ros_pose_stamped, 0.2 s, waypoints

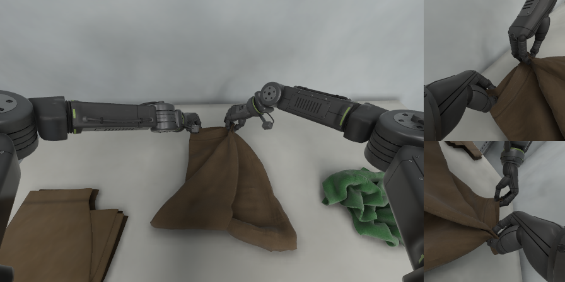R 623 -78 873, 15 4 -99, 19 98 7, 1, tips 13 35 103, 18 50 106, 0 48 106, -11 42 103, -23 42 92. L 605 53 870, 4 -23 -97, -96 25 -10, 0, tips 9 -43 100, 18 -49 106, 1 -51 106, -10 -44 103, -24 -45 92. Base. Head 0 49. Camera 133 0 1368, 66 0 -75, 0 -100 0
right_pose: {position: {x: 0.6226, y: -0.0776, z: 0.8734}, orientation: {x: 0.098, y: 0.992, z: 0.030, w: 0.071}}
right_gripper: {position: 0.0009}
right_thumb: {thumb_x: 0.0133, thumb_y: 0.0355, thumb_z: 0.1031}
right_index: {index_x: 0.0177, index_y: 0.0503, index_z: 0.1059}
right_middle: {middle_x: 0.0001, middle_y: 0.0476, middle_z: 0.1058}
right_ring: {ring_x: -0.0112, ring_y: 0.0418, ring_z: 0.1025}
right_little: {little_x: -0.0229, little_y: 0.0424, little_z: 0.0919}
left_pose: {position: {x: 0.6054, y: 0.0525, z: 0.8704}, orientation: {x: 0.605, y: -0.788, z: 0.104, w: 0.052}}
left_gripper: {position: 0.0000}
left_thumb: {thumb_x: 0.0090, thumb_y: -0.0430, thumb_z: 0.0998}
left_index: {index_x: 0.0180, index_y: -0.0493, index_z: 0.1055}
left_middle: {middle_x: 0.0007, middle_y: -0.0513, middle_z: 0.1061}
left_ring: {ring_x: -0.0104, ring_y: -0.0438, ring_z: 0.1028}
left_little: {little_x: -0.0235, little_y: -0.0448, little_z: 0.0917}
base: {forward: 0.0000, left: 0.0000, turn_left: 0.000}
head: {pan: 0.000, tilt: 0.850}

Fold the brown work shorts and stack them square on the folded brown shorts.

right_pose: {position: {x: 0.6176, y: -0.0778, z: 0.8855}, orientation: {x: 0.106, y: 0.990, z: 0.026, w: 0.089}}
right_gripper: {position: 0.0000}
right_thumb: {thumb_x: 0.0195, thumb_y: 0.0710, thumb_z: 0.0790}
right_index: {index_x: 0.0162, index_y: 0.0252, index_z: 0.0937}
right_middle: {middle_x: 0.0039, middle_y: 0.0338, middle_z: 0.0991}
right_ring: {ring_x: -0.0110, ring_y: 0.0411, ring_z: 0.1022}
right_little: {little_x: -0.0228, little_y: 0.0424, little_z: 0.0919}
left_pose: {position: {x: 0.6019, y: 0.0545, z: 0.8826}, orientation: {x: 0.605, y: -0.788, z: 0.104, w: 0.052}}
left_thumb: {thumb_x: 0.0176, thumb_y: -0.0700, thumb_z: 0.0805}
left_index: {index_x: 0.0165, index_y: -0.0251, index_z: 0.0934}
left_middle: {middle_x: 0.0036, middle_y: -0.0369, middle_z: 0.0989}
left_ring: {ring_x: -0.0102, ring_y: -0.0427, ring_z: 0.1024}
left_little: {little_x: -0.0234, little_y: -0.0452, little_z: 0.0918}
